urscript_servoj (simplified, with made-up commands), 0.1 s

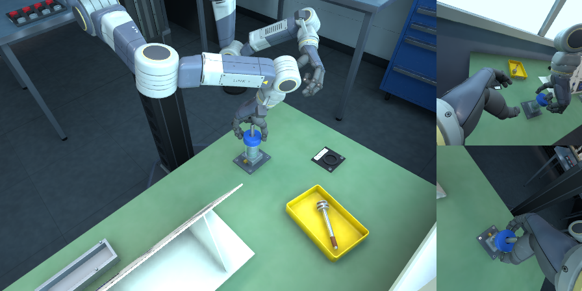R joints 0 81 -99 54 103 -100 -147, 468 -21 111, 16 7 -98, -92 -36 -17, 58, tips 15 10 125, 24 83 126, 7 83 126, -10 40 66, -21 39 59. L joints 9 14 21 103 56 -93 5, 471 171 187, 0 -82 -57, -100 1 0, 58, tips 15 -10 124, 24 -83 125, 7 -83 125, -10 -40 66, -21 -39 60. Torso joints 622. Base. Camera 901 -481 751, -54 41 -73, 66 75 -7
right: servoj([0.0031, 1.4222, -1.7364, 0.9417, 1.8010, -1.7453, -2.5728])
right: rq_move(101)
right: set_thumb([0.015, 0.010, 0.125])
right: set_index([0.024, 0.083, 0.126])
right: set_middle([0.007, 0.083, 0.126])
right: set_ring([-0.010, 0.040, 0.066])
right: set_little([-0.021, 0.039, 0.059])
left: servoj([0.1545, 0.2406, 0.3641, 1.7949, 0.9757, -1.6170, 0.0823])
left: rq_move(101)
left: set_thumb([0.015, -0.010, 0.124])
left: set_index([0.024, -0.083, 0.125])
left: set_middle([0.007, -0.083, 0.125])
left: set_ring([-0.010, -0.040, 0.066])
left: set_little([-0.021, -0.039, 0.060])
set_torso([0.622])
set_base([0.000, 0.000, 0.0000])

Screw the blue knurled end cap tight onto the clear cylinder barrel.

right: servoj([0.0096, 1.4186, -1.7308, 0.9434, 1.8058, -1.7421, -2.5459])
right: rq_move(164)
right: set_thumb([0.015, 0.022, 0.125])
right: set_index([0.024, 0.071, 0.126])
right: set_middle([0.007, 0.071, 0.126])
right: set_little([-0.021, 0.040, 0.059])
left: rq_move(102)
left: set_middle([0.006, -0.083, 0.126])
set_base([0.000, 0.000, 0.0001])
